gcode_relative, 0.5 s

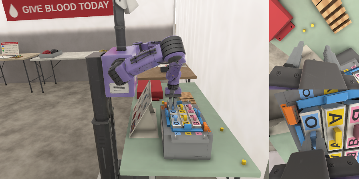R 358 -72 200, 0 0 -100, 100 0 0, 14. L 420 379 316, 0 0 -100, 64 -77 0, 54. Base. Camera 215 -1118 724, -8 93 -36, 100 7 -5

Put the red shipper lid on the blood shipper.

T1 G91 G1 X0.5 Y-1.0 Z24.1 A-0.1 B-0.2 C-0.4 S35.7
T2 G91 G1 X-36.1 Y50.6 Z-27.3 A0.1 B0.0 C8.7 S45.7
